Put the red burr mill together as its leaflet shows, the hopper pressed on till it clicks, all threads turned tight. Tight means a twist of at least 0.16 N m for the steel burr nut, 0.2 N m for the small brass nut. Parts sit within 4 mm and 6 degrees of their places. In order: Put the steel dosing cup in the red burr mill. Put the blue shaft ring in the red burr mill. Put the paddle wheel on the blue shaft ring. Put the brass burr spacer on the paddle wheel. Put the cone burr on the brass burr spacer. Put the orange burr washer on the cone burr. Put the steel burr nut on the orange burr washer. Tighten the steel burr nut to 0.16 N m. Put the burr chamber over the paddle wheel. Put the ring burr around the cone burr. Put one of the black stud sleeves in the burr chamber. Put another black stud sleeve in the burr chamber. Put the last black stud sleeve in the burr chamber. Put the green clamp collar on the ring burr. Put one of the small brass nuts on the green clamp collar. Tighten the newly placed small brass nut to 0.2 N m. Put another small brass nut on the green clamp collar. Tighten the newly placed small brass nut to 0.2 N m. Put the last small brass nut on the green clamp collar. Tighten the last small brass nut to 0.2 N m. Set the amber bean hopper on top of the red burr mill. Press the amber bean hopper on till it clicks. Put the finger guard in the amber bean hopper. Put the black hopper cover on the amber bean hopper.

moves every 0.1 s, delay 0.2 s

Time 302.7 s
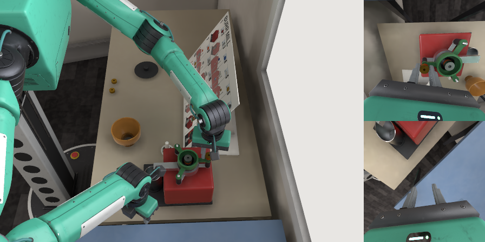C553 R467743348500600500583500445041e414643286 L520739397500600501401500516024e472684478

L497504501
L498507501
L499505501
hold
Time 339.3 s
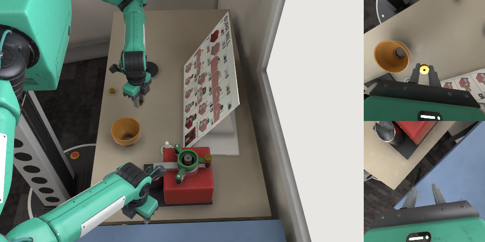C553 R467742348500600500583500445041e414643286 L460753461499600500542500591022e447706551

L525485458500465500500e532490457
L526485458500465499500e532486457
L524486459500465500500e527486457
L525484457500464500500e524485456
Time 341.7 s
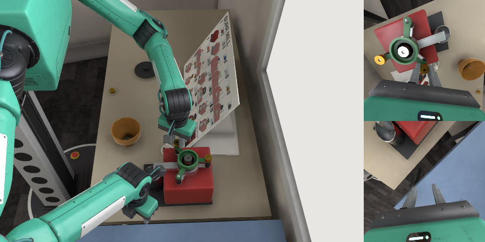C553 R467742348500600500583500445041e414643286 L494741410500600500410500545022e468698499

L499500502500511500500
L499500502500523500500
L499500502499536500500
L499500502499547500500
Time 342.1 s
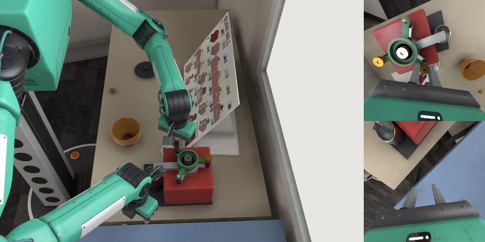C553 R467742348500600500583500445041e414643286 L494741410500600500416500554022e469696499

L499500502500551499500
L499501502500552499500
L499501502499552499500
L499501502499553499500
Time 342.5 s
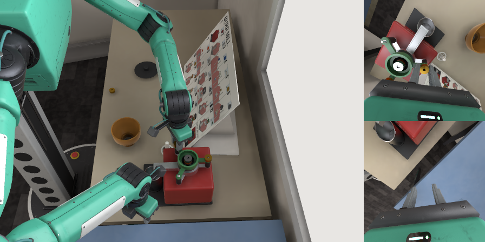C553 R467742348500600500583500445041e414643286 L494741410500600500469500595022e475689501

L499501502500552500500
L499501502500553500500
L499501502499552499500e508486500
L499501502499552499500
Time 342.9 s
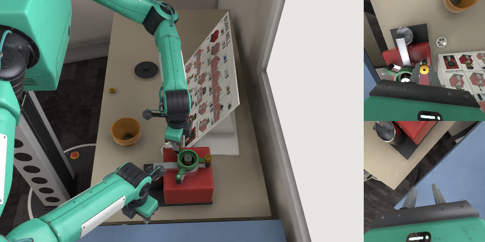C553 R467742348500600500583500445041e414643286 L494741410500600500546500589022e479681502

L499501502500552500500
L499501502500553500500
L499501502500552500500
L499501502500552500500
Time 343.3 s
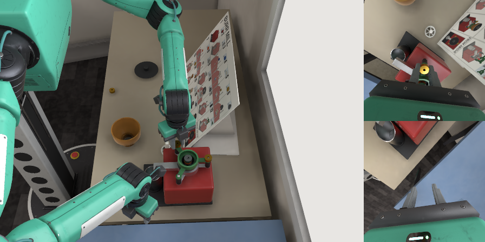C553 R467742348500600500583500445041e414643286 L494741410500600500595500531022e482675502

L499501502499552500500
L499501502499552500500
L499501502500552500500
L499501502500552499500
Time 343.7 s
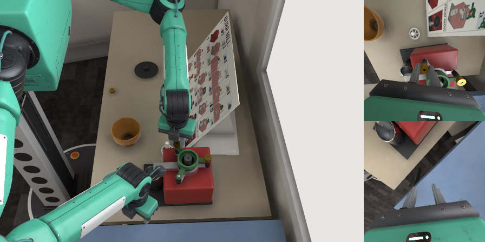C553 R467743348500600500583500445041e414643286 L494741410500600500589500455022e485669501

L498501502500552499500
L498501502500552499500e502492497
L498501502500551500500
L498501502500552500500
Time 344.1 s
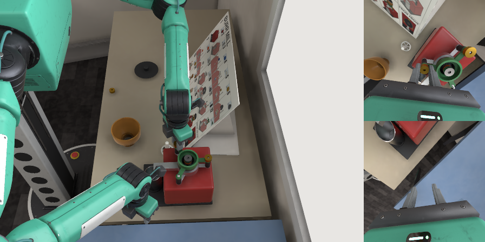C553 R467743348500600500583500445041e414643286 L494741410500600500531500405022e486665500

L498501502499552500500
L498501502499552500500
L498501502500552500500
L498501502500550500500
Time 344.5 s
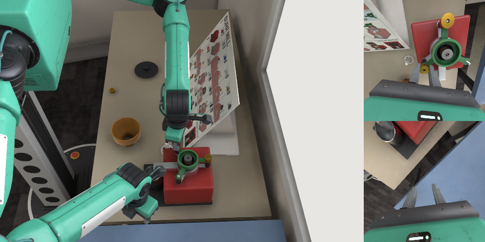C553 R467743348500600500583500445041e414643286 L494742410500600500456500410023e487661499

L498501502500541500500
L498501502500527500511
L498501502500505500500
L498500501500483500500
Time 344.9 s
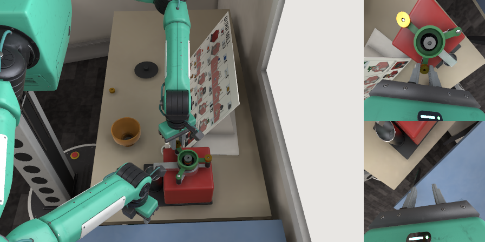C553 R467743348500600500583500445041e414643286 L494742410500600500410500456022e488658498

L499500501500464500500
L499500501500452500500
L499500500500448500500
L499500500500447500500
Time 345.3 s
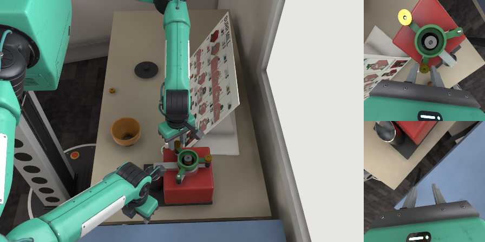C553 R467742348500600500583500445041e414643286 L494742410500600500430500429033e487660499

L499500501500447500500e497512503
L499500501500447500500
L499501501501447500500
L500500501501447500500
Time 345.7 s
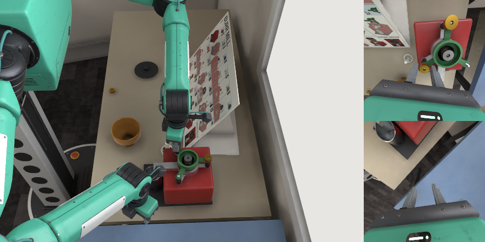C553 R467743348500600500583500445041e414643286 L494741410500600500501500400033e486665500

L499500501500447500500
L499500501500447500500
L499500501500447500500
L499500501500447500500
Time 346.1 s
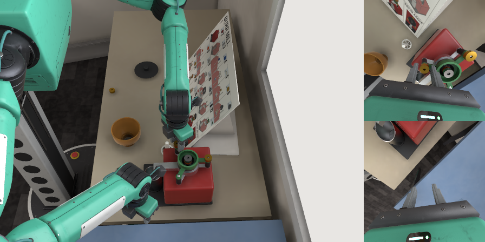C553 R467742348500600500583500445041e414643286 L494741410500600500573500432033e485669501

L499500501500447500500
L498501501500447500500
L499501500500447500500e494515499
L499500500501447500500
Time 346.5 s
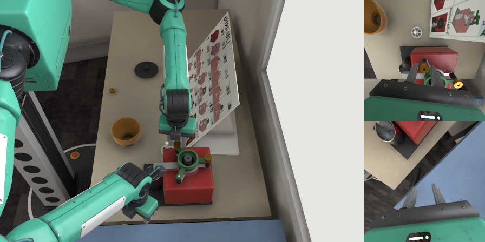C553 R467742348500600500583500445041e414643286 L494741410500600500600500505033e483674502

L499500501501447500500
L499500501500448500500
L499500501500448500500
L499500501500447500500
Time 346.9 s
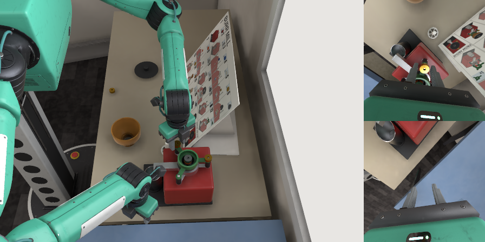C553 R467742348500600500583500445041e414643286 L494741410500600500566500575033e480680502

L499500501501447500500e490517496
L499500501501447500500
L499501500501448500500
L499501500500447500500
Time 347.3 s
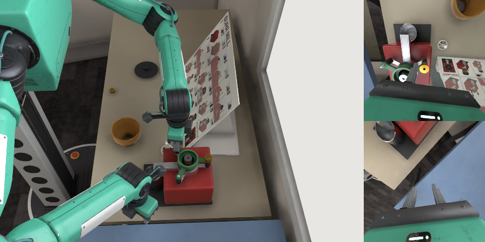C553 R467742348500600500583500445041e414643286 L494741410500600500492500600033e476688501

L499500501500447500500
L499500501500449500500
L499500501501458500500
L499500501501470500500
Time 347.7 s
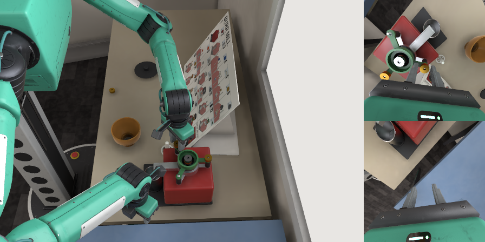C553 R467742348500600500583500445041e414643286 L494741410500600500423500564033e470695500

L499500501500484500500
hold
hold
hold
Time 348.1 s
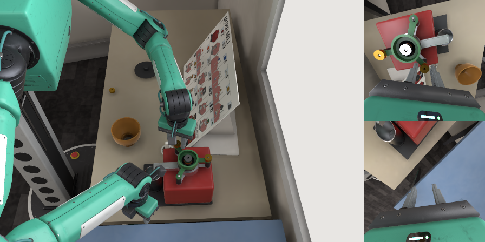C553 R467742348500600500583500445041e414643286 L494741410500600500405500531033e468698499

L499501501500511499474
L499501501500525499500
L499500501500539500500e509487501
L499500501500549500500
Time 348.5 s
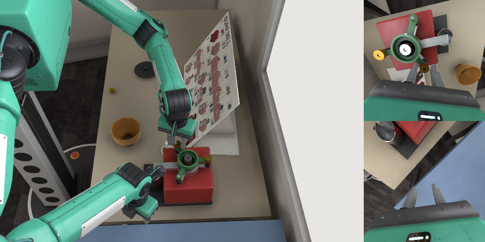C553 R467742348500600500583500445041e414643286 L494741410500600500409500542023e470696499

L499500501500553500500
L499500501500554500500
L499500501499554500500
L499500501499554500500
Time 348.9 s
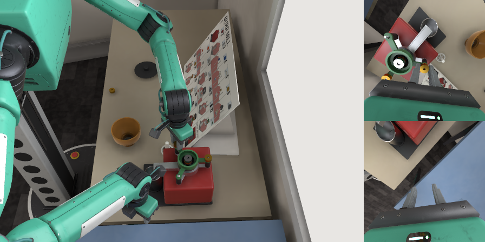C553 R467742348500600500583500445041e414643286 L494741410500600500461500592022e475689501

L499500500499554499500
L499500500499554499500
L499500500499555500500
L499500500499555500500
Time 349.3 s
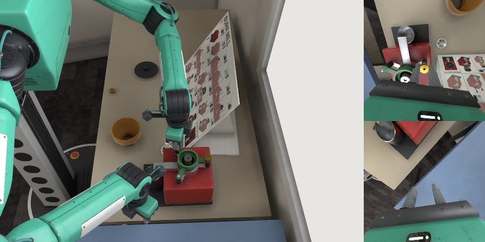C553 R467742348500600500583500445041e414643286 L494741410500600500541500591022e480681502

L499500500499554500500
L499500500499554500500e506487499
L498500500499554500500
L498500500499555500500
